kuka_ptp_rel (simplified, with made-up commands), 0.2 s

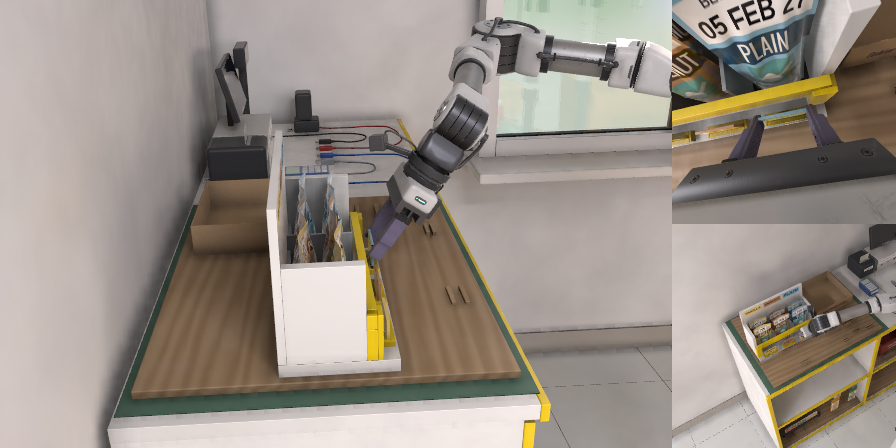R joints 6 97 -97 103 -119 74 81, 711 405 70, 52 21 -83, 38 -92 1, 59. Torso joints 626. Base. Camera 420 1350 527, 32 -86 -40, -94 -34 -3

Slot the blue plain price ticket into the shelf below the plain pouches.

PTP_REL {A1 -0.06, A2 -0.61, A3 -0.67, A4 -0.11, A5 -0.80, A6 -0.44, A7 0.28}
GRIP(51.2)
